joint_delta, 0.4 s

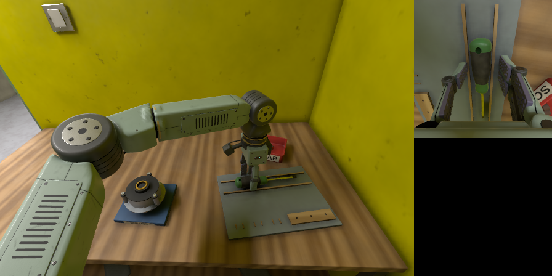R joints -28 106 97 81 73 85 -166, 802 -125 38, 1 0 -100, 91 42 1, 54. Torso joints 609. Base. Camera 359 -165 511, 75 30 -58, 33 -94 -6

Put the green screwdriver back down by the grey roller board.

R500512491495490512503499 B500500500
